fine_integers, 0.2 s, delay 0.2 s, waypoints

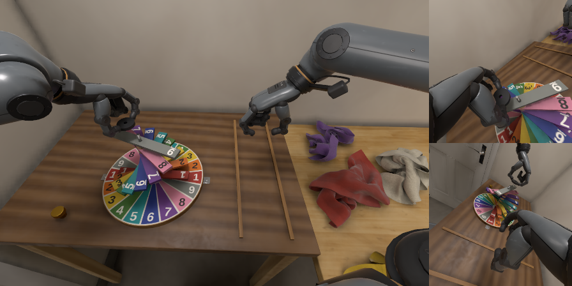R 442 -214 191, -14 2 -99, 36 93 -3, 24, tips 17 19 107, 26 74 109, 6 44 75, -13 41 66. L 524 119 215, -10 -15 -98, -88 47 1, 22, tips 17 -20 108, 26 -72 109, 6 -44 66, -13 -41 59. Base. Camera 128 -18 525, 67 -15 -72, -22 -98 0
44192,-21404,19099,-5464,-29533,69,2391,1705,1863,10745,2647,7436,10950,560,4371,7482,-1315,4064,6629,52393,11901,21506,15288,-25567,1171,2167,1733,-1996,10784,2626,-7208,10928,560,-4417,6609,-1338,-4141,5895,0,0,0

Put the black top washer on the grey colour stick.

44207,-21400,19072,-5494,-29501,-4,2381,1771,1857,10782,2699,7427,10956,560,4379,7417,-1332,4062,6640,50976,10172,21006,15290,-25567,1169,646,1816,-2317,10715,2626,-6773,10834,560,-4417,6775,-1321,-4044,5941,4,-1,0
